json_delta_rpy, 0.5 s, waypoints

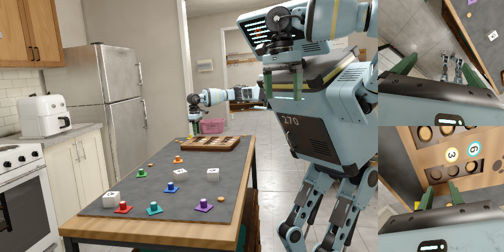R 316 -642 917, 0 0 -100, 73 69 0, 38. L 421 264 1188, 0 0 -100, 0 -100 0, 110. Base. Camera 980 917 1275, -36 -91 -18, -92 38 -10

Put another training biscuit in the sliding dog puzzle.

{"right": {"position": {"x": 82.6, "y": -76.5, "z": -3.5}, "rotation": {"roll": -0.3, "pitch": -0.1, "yaw": 0.0}}, "left": {"position": {"x": 0.0, "y": 0.0, "z": -0.1}}}
